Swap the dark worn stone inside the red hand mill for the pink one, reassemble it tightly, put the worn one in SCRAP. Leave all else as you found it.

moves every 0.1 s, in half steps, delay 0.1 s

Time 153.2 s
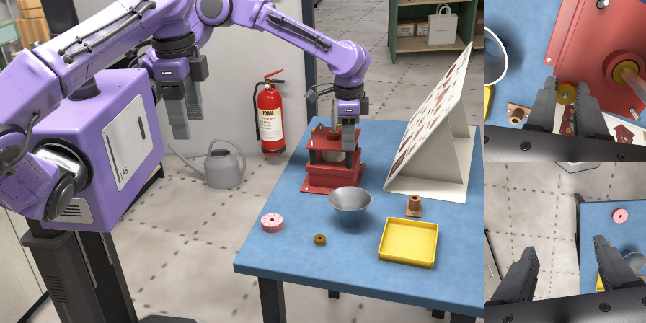C530 R469585441500600500522500597066e414553382 L552642513500600500519500598024e481557546

L498500499500364500500
L498500499500362500500
L498500499500362500500
L498500499500370500500
L498500499500410500500
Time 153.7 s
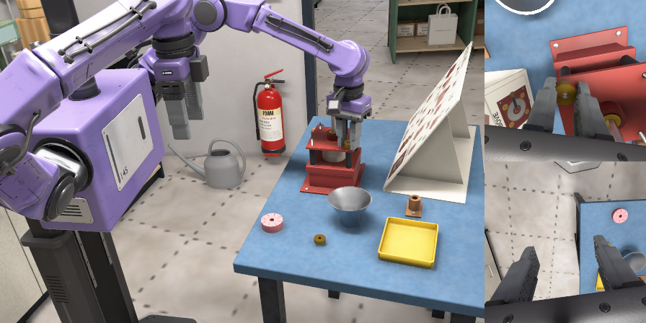C530 R469585441500600500522500597066e414553382 L552642513500600500419500559024e478555536

L498500499500454500500
hold
hold
hold
L498500499500546500512
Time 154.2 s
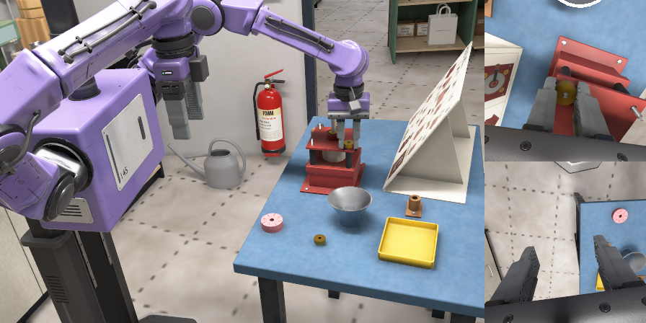C530 R469585441500600500522500597066e414553382 L552642513500600500403500522024e476555532

L498500499500592500500
L500500500500628500500
L502500501500636500500
L502500501500636500500e516504551
L502498501500636500500
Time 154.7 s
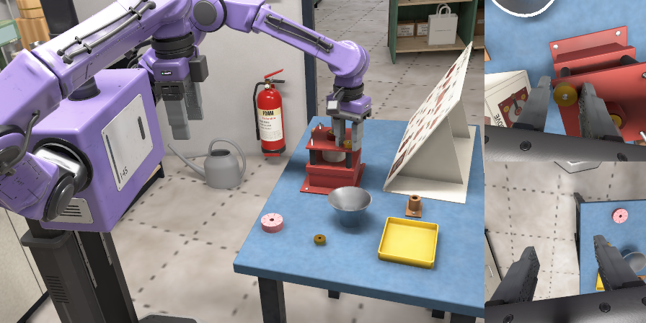C530 R469585441500600500522500597066e414553382 L552642512500600500435500576036e478555538

L500498500500638500500
L500498500500638500500
L500500500500638500500
L500500500500636500500
L500500500500636500500
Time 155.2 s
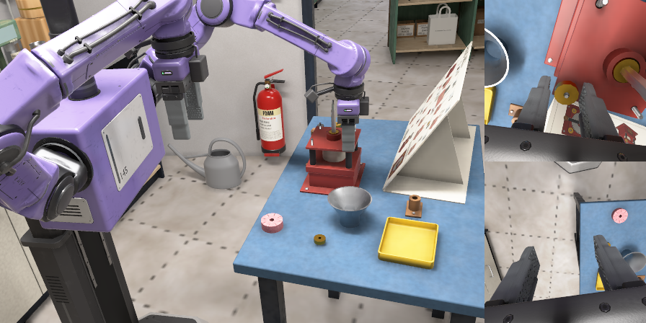C530 R469585441500600500522500597066e414553382 L552642513500600500532500595036e482557548

L500500500500636500500e516524546
L499500502500636500500
L500500500500636500500
L500500500500638500500
L500500500500638500500
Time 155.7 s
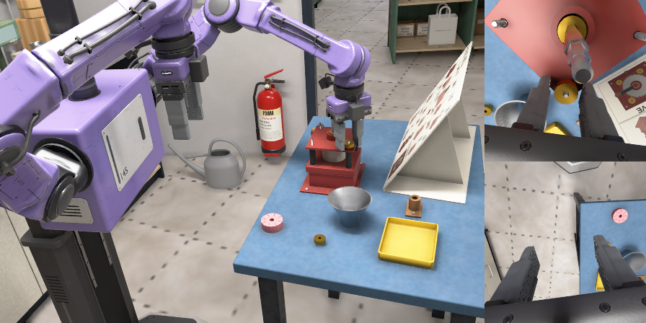C530 R469585441500600500522500597066e414553382 L552642513500600500598500522036e485562557

L500500500500638500500
L500500500500636500500e514534536
L500500500500636500500
L500500500500636500500
L500500500500636500500
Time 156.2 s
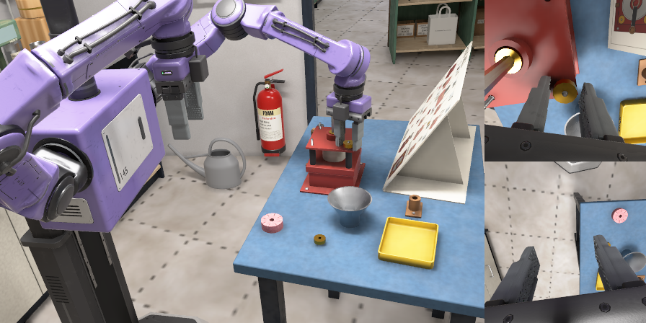C530 R469585441500600500522500597066e414553382 L552642512500600500568500427036e489569564

L500500500500636500500
L500500500500636500500e510536522
L499500502500638500500
L499500502499638502500
L500500500499630502500
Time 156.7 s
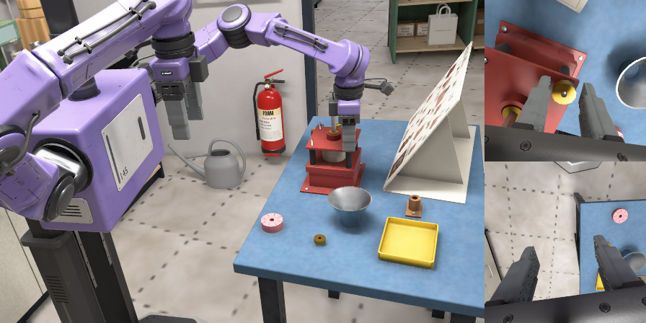C530 R469585441500600500522500597066e414553382 L552642512500600500473500404036e491576569

L500500500500590500500
L500500500500546500500
hold
hold
hold
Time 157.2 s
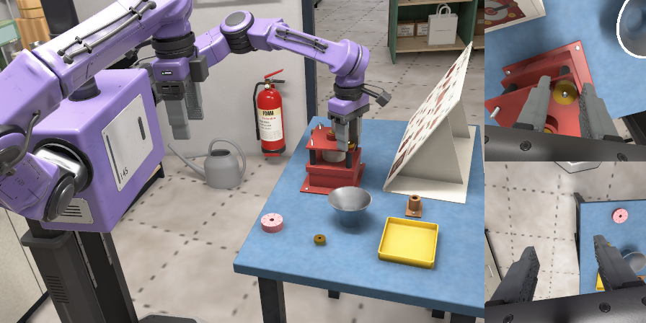C530 R469585441500600500522500597066e414553382 L552642513500600500422500437036e492580571

L500500500500454500464e498494499
L500500500500408500500
L498500499500374500500
L498500499500364500500
L498500499500362500500e490468484
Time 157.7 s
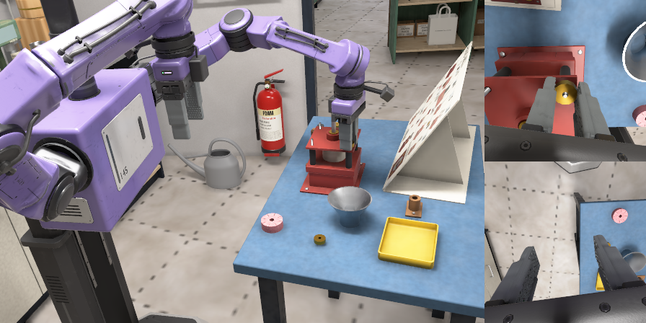C530 R469585441500600500522500597066e414553382 L552642513500600500455500411025e491577570

L500500500500362500500
L501500498500364500500
L501500498500364500500
L500500500500362500500e488470477
L500500500500362500500
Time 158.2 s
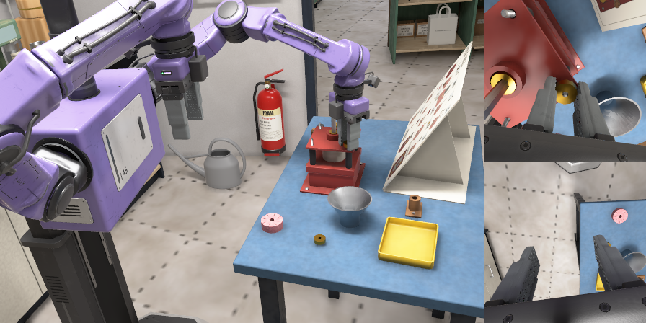C530 R469585441500600500522500597066e414553382 L552642513500600500553500415024e489570565

L500500500500362500500
L500500500502364501500
L500500500502364501500
L500500500502364501500e486474464
L498500499500362500500
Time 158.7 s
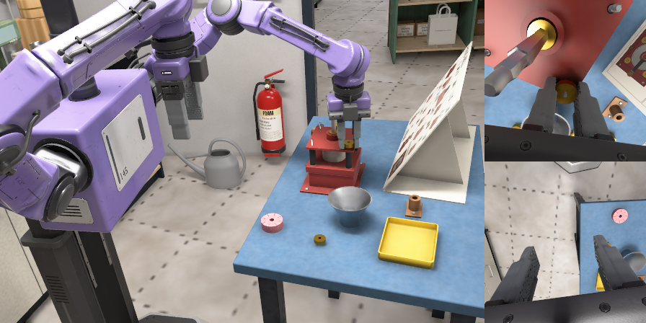C530 R469585441500600500522500597066e414553382 L552641513500600500600500503024e486563559

L498500499500362500500
L498500499500362500500
L498500499500364500500
L498500499500364500500
L498500499500364500500
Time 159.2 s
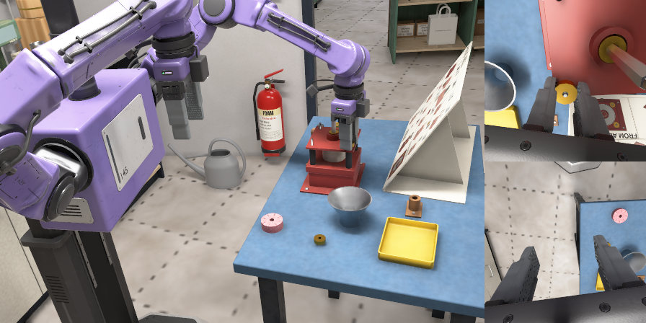C530 R469585441500600500522500597066e414553382 L552641513501600500549500587024e482558550

L498500499500362500500e486492458
L498500499500362500500
L497500497499362502500
L497500497499364502500
L497500497500364500500
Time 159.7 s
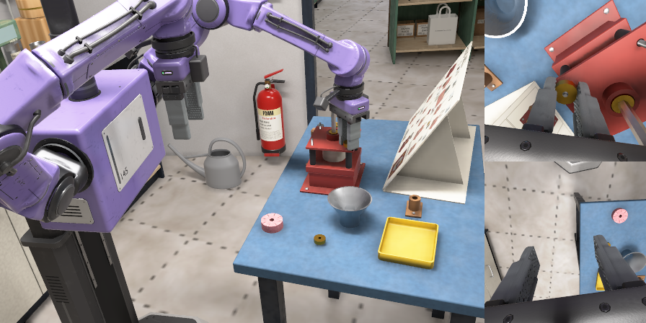C530 R469585441500600500522500597066e414553382 L552641513500600500450500586024e479556540

L497500497500372500500
L497500497500408500500
hold
hold
hold
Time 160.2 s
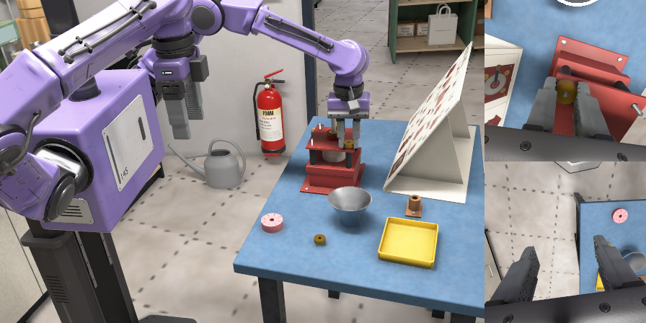C530 R469585441500600500522500598066e414553382 L552641513500600500403500523024e476555533

hold
L497500497500548500512
L497500497500594500500
L498500499500628500500
L502500501500636500500
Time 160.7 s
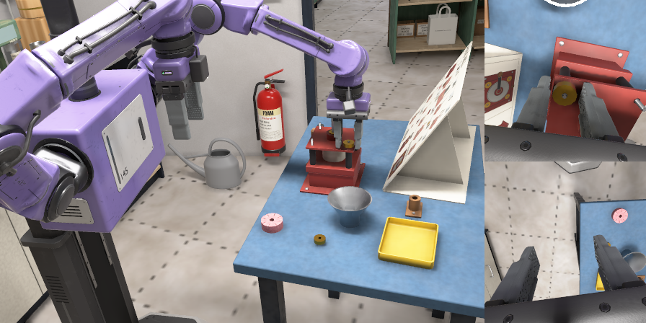C530 R469585441500600500522500597066e414553382 L552641512500600500410500543036e477555534

L502502501500638500500
L502500501500638500500
L500500500500638500500e518508550
L500498500500636500500
L500498500500636500500
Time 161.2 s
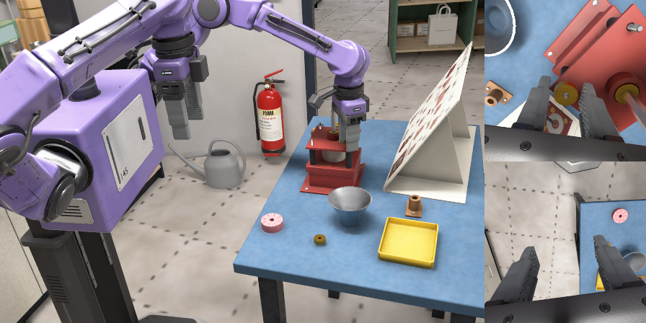C530 R469585441500600500522500597066e414553382 L552641513500600500491500600036e480556544

L500500500500636500500
L500500500500638500500
L500500500500638500500e517524547
L500500500500636500500
L500500500500636500500
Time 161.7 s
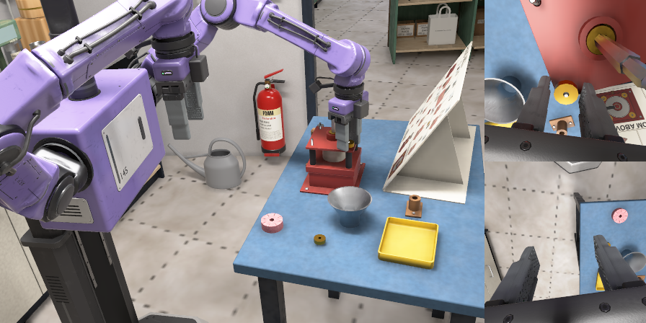C530 R469585441500600500522500597066e414553382 L552641513500600500581500559036e484560554

L500500500500636500500
L500500500500636500500
L500500500498636499500e514532536
L500500500498638499500
L500500500500638500500
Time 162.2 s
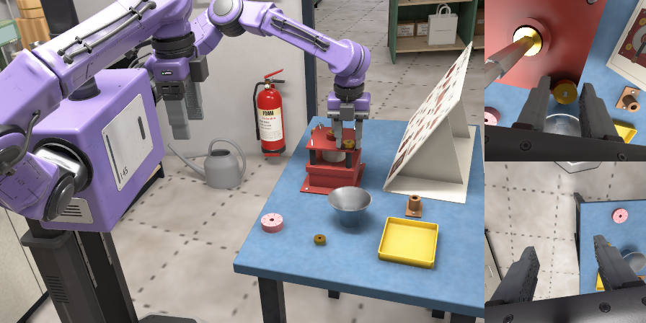C530 R469585441500600500522500597066e414553382 L552641512500600500592500461036e487566562

L500500500500638500500
L500498500500636500500e513536525
L500498500500636500500
L499500502500636500500
L500500500500636500500
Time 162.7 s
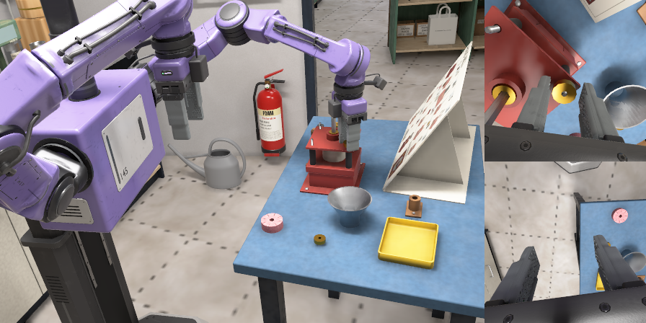C530 R469585441500600500522500597066e414553382 L552641513500600500513500401036e490573567

L500502500500636500500
L500500500498630499500e510534516
L500500500500592500500
hold
L500500500500514500500
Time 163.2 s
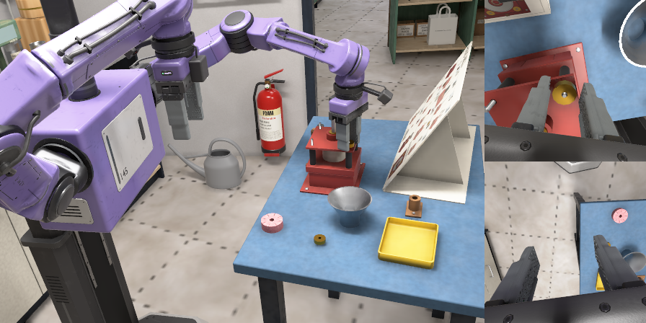C530 R469585441500600500522500597066e414553382 L552641513500600500426500433036e492580571

hold
hold
L500500500500454500464
L500500500500408500500
L500498500500372500500e492470488
